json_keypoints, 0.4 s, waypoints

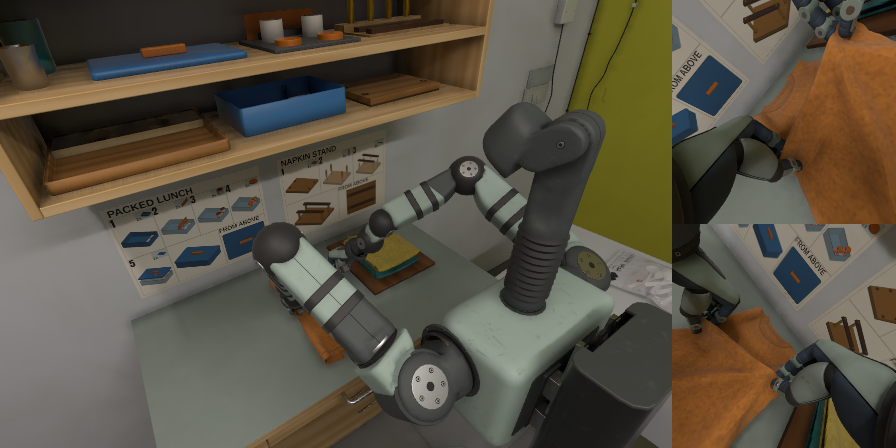R 546 66 82, 5 10 -99, 98 18 7, 0, tips 12 36 102, 14 48 105, 4 46 105, -11 40 102. L 550 198 20, 3 -10 -99, -99 12 -5, 3, tips 12 -28 105, 18 -43 106, 1 -44 106, -11 -38 102. Base. Camera -160 466 800, 72 -42 -55, -53 -84 -6
{"right": {"points": [540.3, 54.3, 201.7, 536.3, 64.5, 81.8, 555.9, 68.1, 83.1], "thumb": [11.9, 35.9, 102.2], "index": [13.9, 47.7, 105.4], "middle": [3.5, 46.2, 104.7], "ring": [-10.8, 40.3, 102.3]}, "left": {"points": [545.6, 210.6, 139.0, 538.5, 199.8, 19.2, 561.1, 196.9, 20.2], "thumb": [12.3, -27.7, 105.4], "index": [17.9, -42.5, 105.6], "middle": [1.0, -43.6, 105.7], "ring": [-10.9, -38.1, 102.3]}, "base": [0.0, 0.0, 0.000]}

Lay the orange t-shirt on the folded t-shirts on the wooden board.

{"right": {"points": [538.8, 54.5, 210.5, 536.1, 64.8, 90.6, 555.7, 68.4, 92.1], "thumb": [15.1, 53.3, 93.9], "index": [16.4, 32.2, 99.0], "middle": [4.0, 39.8, 101.5]}, "left": {"points": [538.5, 215.0, 189.5, 539.9, 204.5, 69.5, 559.6, 202.0, 71.6], "thumb": [16.8, -62.9, 87.8], "index": [15.2, -21.1, 94.5], "middle": [3.9, -33.3, 100.1]}, "base": [0.1, 0.1, 0.000]}
